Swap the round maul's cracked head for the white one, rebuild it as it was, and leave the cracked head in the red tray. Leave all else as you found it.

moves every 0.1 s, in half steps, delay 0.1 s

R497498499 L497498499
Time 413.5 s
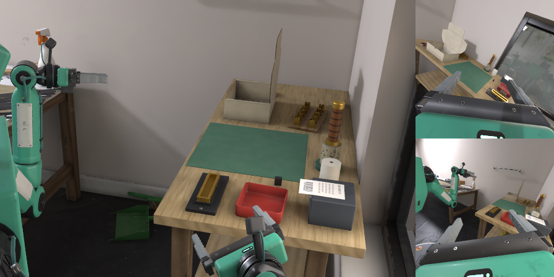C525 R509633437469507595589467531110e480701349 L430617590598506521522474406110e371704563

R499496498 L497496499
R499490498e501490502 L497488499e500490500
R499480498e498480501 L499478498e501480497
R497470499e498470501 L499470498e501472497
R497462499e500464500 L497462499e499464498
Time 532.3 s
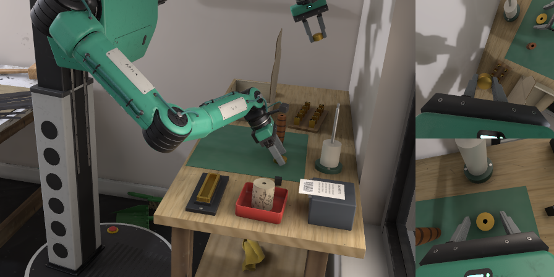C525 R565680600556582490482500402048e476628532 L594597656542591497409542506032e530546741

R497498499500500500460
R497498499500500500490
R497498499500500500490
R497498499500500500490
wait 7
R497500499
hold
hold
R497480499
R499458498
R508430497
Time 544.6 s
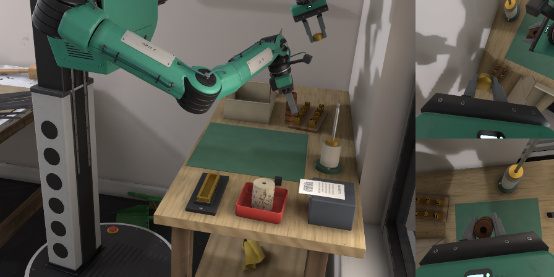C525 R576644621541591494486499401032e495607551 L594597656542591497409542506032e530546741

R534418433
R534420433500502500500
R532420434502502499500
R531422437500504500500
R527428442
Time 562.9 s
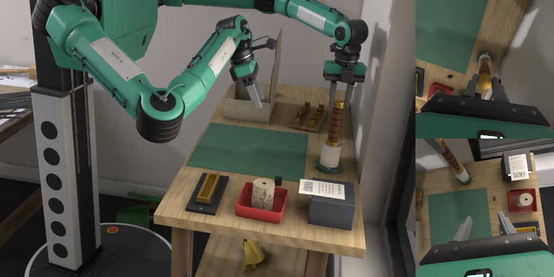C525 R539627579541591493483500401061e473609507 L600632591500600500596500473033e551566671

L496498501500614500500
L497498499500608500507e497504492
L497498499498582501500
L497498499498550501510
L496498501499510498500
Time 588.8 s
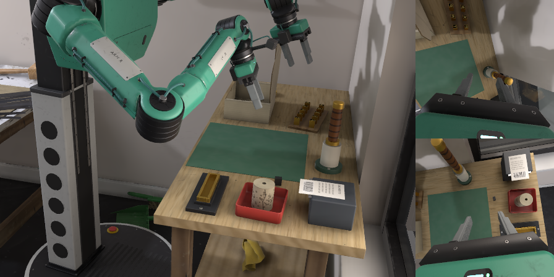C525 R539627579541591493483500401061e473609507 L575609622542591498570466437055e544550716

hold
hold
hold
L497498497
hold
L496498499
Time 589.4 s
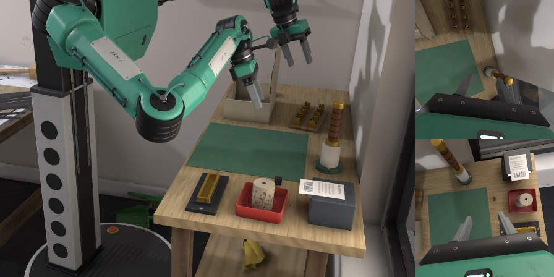C525 R539627579541591493483500401061e473609507 L575609622542591498570466437055e544550716

hold
hold
hold
hold
hold
hold
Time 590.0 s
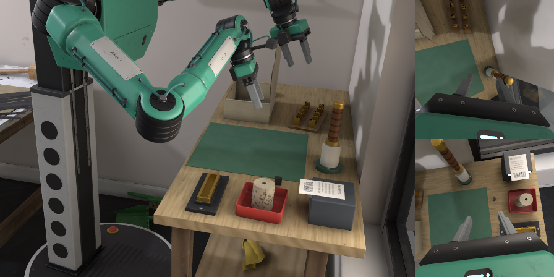C525 R539627579541591493483500401061e473609507 L575609622542591498570466437055e544550716

hold
hold
hold
hold
hold
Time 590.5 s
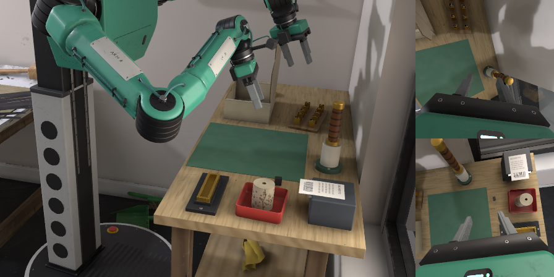C525 R539627579541591493483500401061e473609507 L575609622542591498570466437055e544550716

done
